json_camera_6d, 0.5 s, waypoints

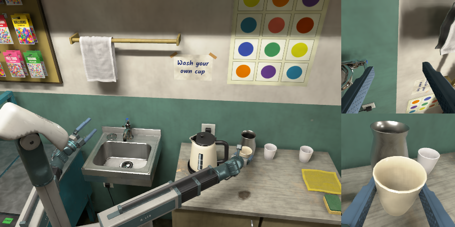R 409 227 1498, 50 -13 86, 85 26 -46, 62. L -441 67 1526, 53 -66 54, -17 -70 -69, 80. Camera 1130, -3 -84 -54
{"right": {"position": [0.409, 0.227, 1.498], "rotation": [0.166, -0.957, -0.237, 0.851, 0.260, -0.455], "gripper": 0.062}, "left": {"position": [-0.441, 0.067, 1.526], "rotation": [-0.829, -0.276, 0.487, -0.172, -0.703, -0.691], "gripper": 0.080}}

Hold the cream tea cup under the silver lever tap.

{"right": {"position": [0.408, 0.216, 1.492], "rotation": [0.175, -0.959, -0.221, 0.852, 0.260, -0.454], "gripper": 0.052}, "left": {"position": [-0.441, 0.056, 1.519], "rotation": [-0.829, -0.276, 0.486, -0.163, -0.712, -0.683], "gripper": 0.080}}
